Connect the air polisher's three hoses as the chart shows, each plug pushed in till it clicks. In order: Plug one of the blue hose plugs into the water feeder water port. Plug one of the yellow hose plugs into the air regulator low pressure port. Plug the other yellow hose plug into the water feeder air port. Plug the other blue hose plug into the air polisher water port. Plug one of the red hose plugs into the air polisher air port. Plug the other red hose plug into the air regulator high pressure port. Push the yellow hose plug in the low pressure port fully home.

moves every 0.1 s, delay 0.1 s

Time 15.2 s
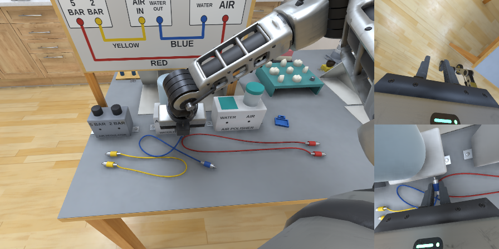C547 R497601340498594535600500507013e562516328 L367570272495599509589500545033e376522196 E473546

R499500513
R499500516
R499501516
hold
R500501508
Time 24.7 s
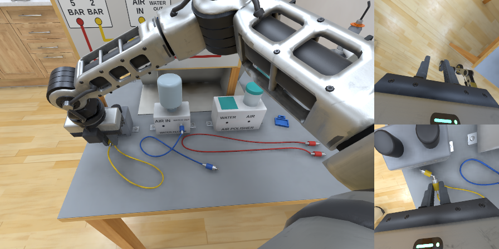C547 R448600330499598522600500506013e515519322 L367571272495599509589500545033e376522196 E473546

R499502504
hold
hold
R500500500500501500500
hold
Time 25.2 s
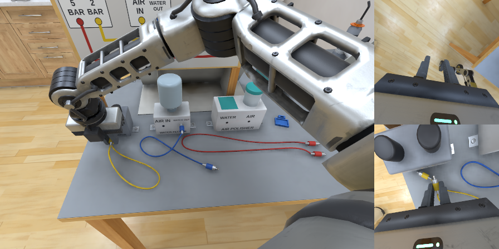C547 R447601331499598522600500506013e515520322 L367570272495599509589500545033e375522196 E473546

hold
R504501505499500500500
R508502509
R507502511499500500500
R503502509499500500500
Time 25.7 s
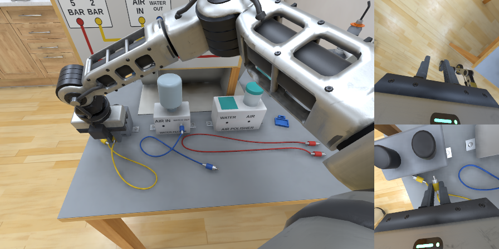C547 R450602334499598521600500506013e517520323 L367570272495599509589500545033e375522195 E473546

R501501508
R500500507
R499499508
R499499511
R499500516
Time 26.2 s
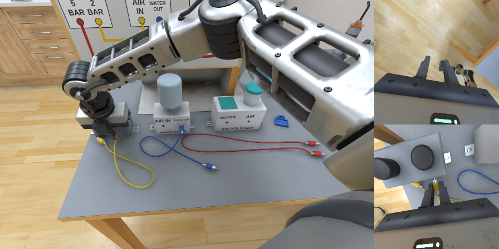C546 R450602337499598518600500506013e517522324 L367570272495599509589500545033e375522196 E473546

R499500520
R499500522
hold
R499500518
R499500513
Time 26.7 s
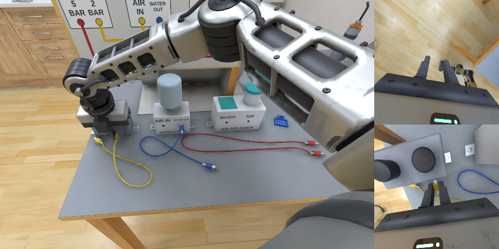C546 R450602337500599516600499506014e517523325 L367570272495599509589500545033e375522196 E473546

R499499509
R499499508
hold
hold
hold
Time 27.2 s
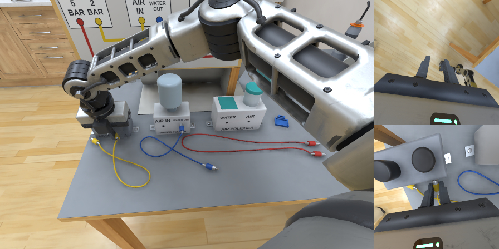C546 R450602337499598518600500506013e517522324 L367570272495599509589500545033e375522196 E473546

hold
R500499502
R501499496
R501499490
R500499487
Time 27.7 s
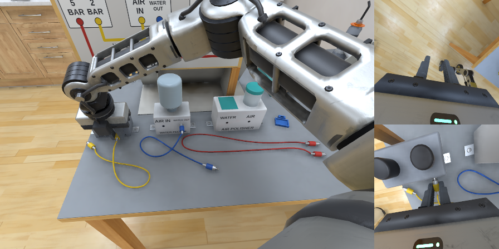C547 R450602334499598520600500506013e518521324 L367570272495599509589500545033e375522195 E473546

R495498489501500500500
R490498492502500500500
R492498495
hold
hold
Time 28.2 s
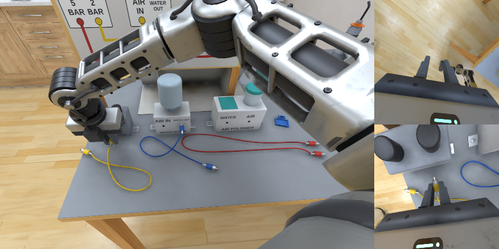C547 R447601331499598522600500506013e515520322 L367571272495599509589500545033e376522196 E473546

hold
hold
hold
hold
hold
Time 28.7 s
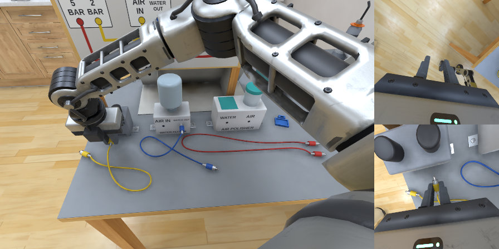C547 R447601331499598522600500506013e515520322 L367570272495599509589500545033e375522196 E473546

R504501506498499500500
R508502511497499500500
R507502512497500500500
R504501510
R501501508
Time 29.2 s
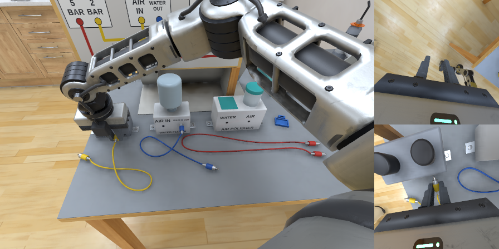C547 R450602335499598518600500506013e518522324 L367570272495599509589500545033e375522195 E473546

R500500507
R500500508
R500500511
R500501514
R500502517
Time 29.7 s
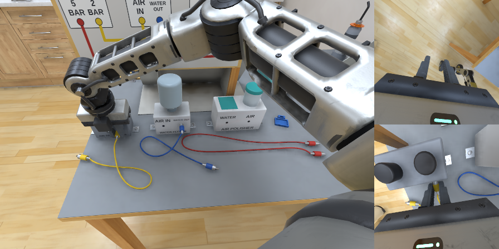C546 R450601338499599517600500507013e518523325 L367570272495599509589500545033e375522196 E473546

R500502517
hold
R501502509
R501502505
R501502502
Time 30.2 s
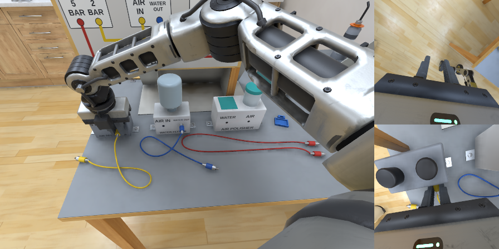C546 R450601339499599517600500507013e518523324 L367571272495599509589500545033e375522196 E473546

R501502501
hold
hold
R502502495
R502502488e500495499
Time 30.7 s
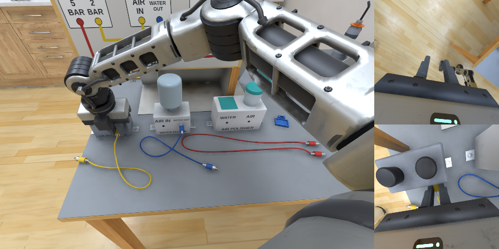C547 R450601339498598519600501506013e518522324 L367571272495600509589500545033e376522195 E473546

R503501482499500499500e497493498
R502501478e497496498
R496499485501500500500
R490498492503500500500
R492498495503500500500
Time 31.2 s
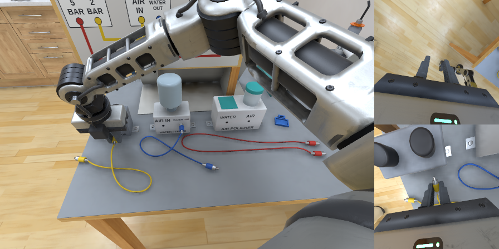C547 R448601331499598520600500507013e515519322 L367570272495600509589500545033e376522195 E473546

hold
hold
hold
hold
hold
R504501506498500500500
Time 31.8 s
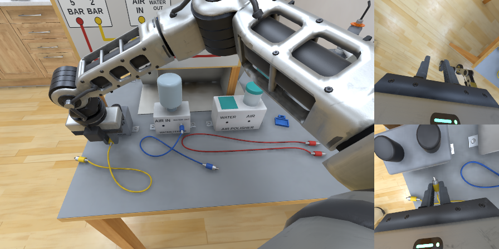C547 R447601331498598522600500507013e515519322 L367570272495599509589500545033e376522196 E473546

R508502511496501500500
R507502512496501500500
R504502510497500500500
R501501508
R499500507
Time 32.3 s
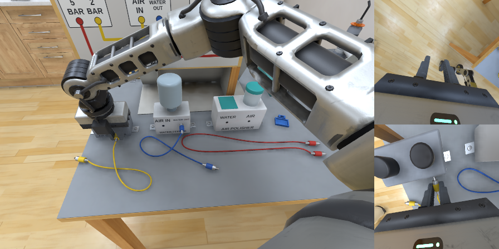C547 R450602336499599516600500506013e518521324 L367570272495599509589500545033e376522196 E473546

R499500507
R500500511
R500501515
R500501517
R500502517
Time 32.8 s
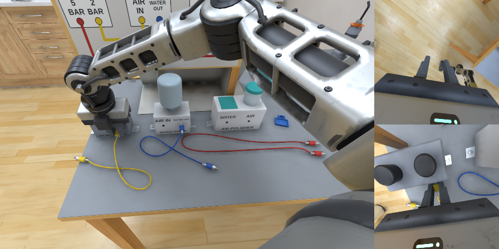C546 R450601338499599514600500506013e518523325 L367570272495599509589500545033e375522196 E473546

R500502514
R500502509
R501502505
R501502502
R501502501
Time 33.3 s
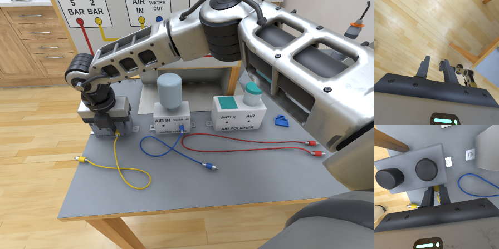C547 R450601339498599515600501506013e518522324 L367570272495599509589500545033e375522196 E473546

hold
hold
R501501500
hold
hold
R501501499
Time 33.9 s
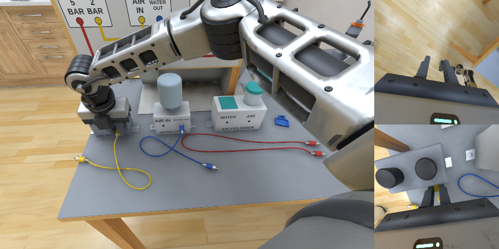C547 R450601339498599517600501506013e518522324 L367570272495599509589500545033e376522196 E473546

hold
hold
R501501499500500499519
hold
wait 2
R499495497
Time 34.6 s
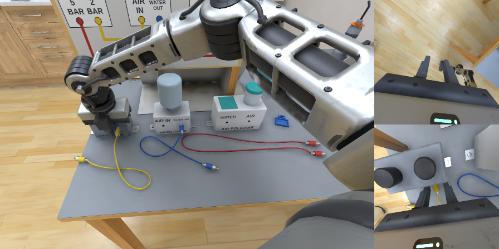C547 R450601339499599517600500506032e518522324 L367570272495599509589500545033e375522196 E473546

R498485492500499500500
R493481488501492500500
R485486484503480501500
R480494483504471501500
R480499485504468502500
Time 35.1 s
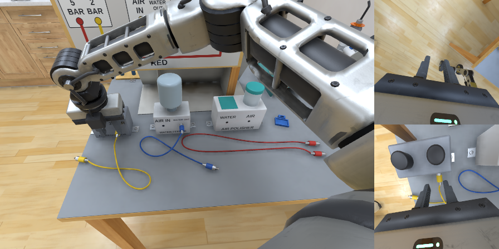C547 R445595333495598519596500527032e516518323 L367570272495599509589500545033e375522196 E473546

R482503487504468502500
R483504489504468503500
R483505489504468504500
R483506489503468504500e501505501
R484506490502471503500
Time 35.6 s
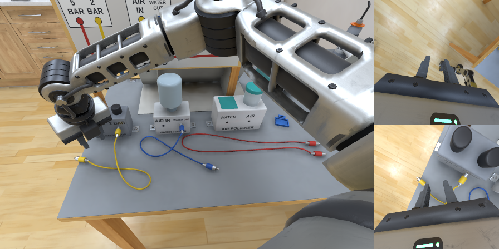C547 R435597326478596518563500578032e515521323 L367570272495599509589500545033e375522196 E473546

R485505491502477503500
R487504492501483503500
R490504493501487502500
R492502495500491501500
R495502497500495501500
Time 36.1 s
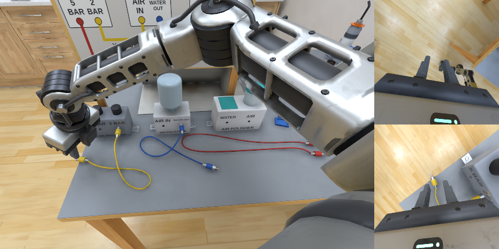C547 R428599321468594511531500595032e514525322 L367570272495599509589500545033e375522196 E473546

R497501498500497501500
hold
R499500500
hold
hold
hold
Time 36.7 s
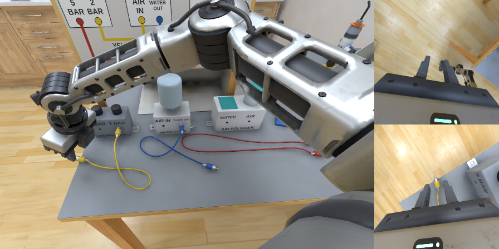C547 R427600321467594509527500596032e514526322 L367570272495599509589500545033e376522196 E473546

R500508500500498500491
R500516500500497500500
R500520500500496500500
R500518500500496499500
R500513499
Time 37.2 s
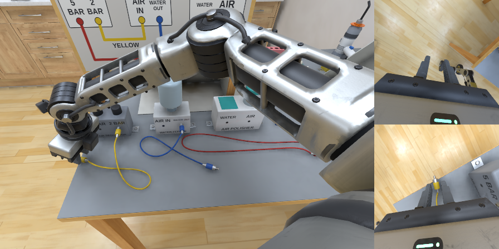C547 R427607321467594507522500598023e513531322 L367570272495599509589500545033e375522196 E473546

R500508499
R500504500
R500502500501500500476
hold
R500501500500500500500
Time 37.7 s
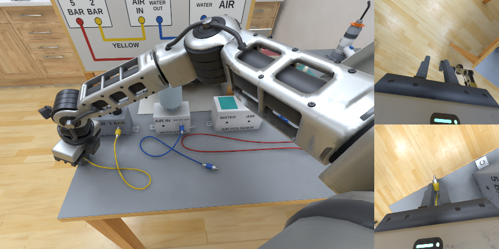C547 R427609321467594508521499598013e512531322 L367570272495599509589500545033e375522196 E473546

hold
hold
hold
R501487501500502500500
R505473501500506500500
R519467501500514500500
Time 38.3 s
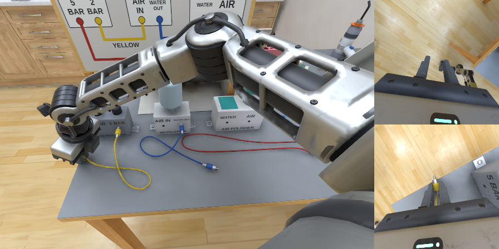C547 R428603321467594509526500597013e514528322 L367570272495600509589500545033e376522196 E473546

R534471501500522500500
R542482502500527500500
R545492502499529500500
R544498502499530500500e521483504
R543500502500531499500
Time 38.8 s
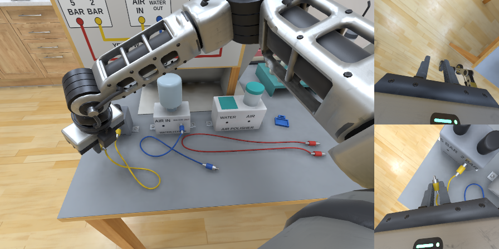C547 R449595321474594523569501573013e527514326 L367570272495599509589500545033e375522196 E473546

R543500502500531499500
R543500503500530499500
R545501505500530500500
R545504508500529500500
R537507514500523500500
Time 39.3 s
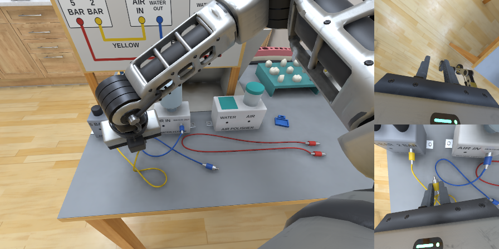C547 R474595324491594534597500524013e539512328 L367570272495599509589500545033e375522196 E473546

R526509518499516499500
R514510518499510499500
R505509516500506500500
R500507511
R499504507
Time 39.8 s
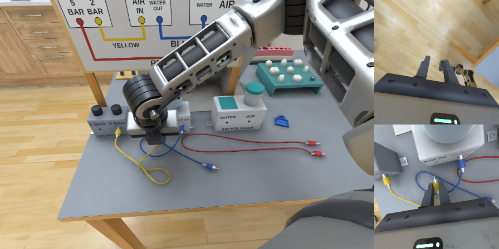C547 R481600332498594534600500506013e544515329 L367570272495599509589500545033e376522196 E473546

hold
R500501501
hold
R500500501
hold
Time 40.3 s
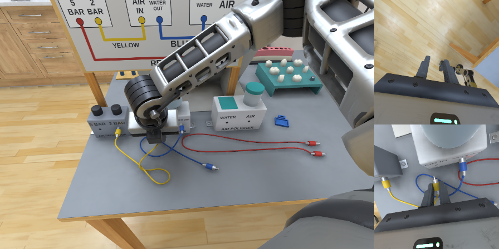C547 R481601333498594534600500506013e544515329 L367570272495599509589500545033e376522196 E473546

hold
R503500504
R506500508
R506500510
R504500509
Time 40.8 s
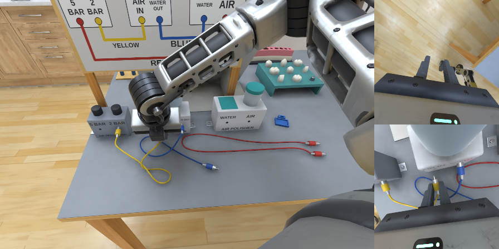C547 R483601336498594534600500506013e547515329 L367570272495599509589500545033e375522196 E473546

R501500508
R500500507
R499500507
R499500509e497497499
R499500512e498497499
